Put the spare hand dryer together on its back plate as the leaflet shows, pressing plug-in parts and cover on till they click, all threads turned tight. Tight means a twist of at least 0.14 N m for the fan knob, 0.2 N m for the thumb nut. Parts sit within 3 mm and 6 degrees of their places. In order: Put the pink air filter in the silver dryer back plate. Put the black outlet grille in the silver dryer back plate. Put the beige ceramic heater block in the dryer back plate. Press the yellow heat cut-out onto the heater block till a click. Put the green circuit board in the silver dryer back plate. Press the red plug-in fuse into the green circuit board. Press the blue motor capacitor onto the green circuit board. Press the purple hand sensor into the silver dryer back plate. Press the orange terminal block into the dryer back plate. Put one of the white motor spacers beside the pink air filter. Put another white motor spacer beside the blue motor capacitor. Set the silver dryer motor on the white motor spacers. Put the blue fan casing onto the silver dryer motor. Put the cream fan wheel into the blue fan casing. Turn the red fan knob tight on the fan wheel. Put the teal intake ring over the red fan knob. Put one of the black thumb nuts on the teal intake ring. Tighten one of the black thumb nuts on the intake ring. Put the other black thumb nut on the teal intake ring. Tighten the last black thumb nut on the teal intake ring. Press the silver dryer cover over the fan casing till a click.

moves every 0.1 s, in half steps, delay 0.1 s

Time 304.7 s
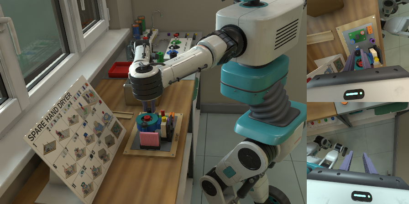C529 R600639651500600500550500587041e673592649 L483664524500600500591500459022e487595449

L496500494500608500500
L495502496500608500500
L495502496499608502500
L495502496499606502500
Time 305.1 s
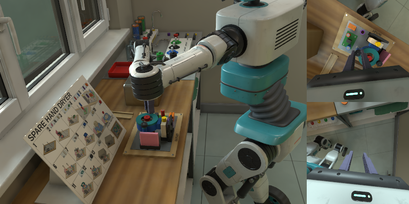C529 R600639651500600500550500587041e673591649 L483664524501600501524500403022e487595449

L495502496499590502500
L497500497499570502500
L497500497499542502500
hold
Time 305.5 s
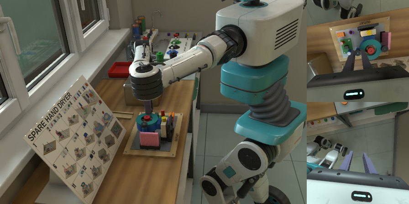C529 R600639651500600500550500587041e673592649 L482664524500600501475501403024e487595448

hold
L500500496498504499512
hold
hold
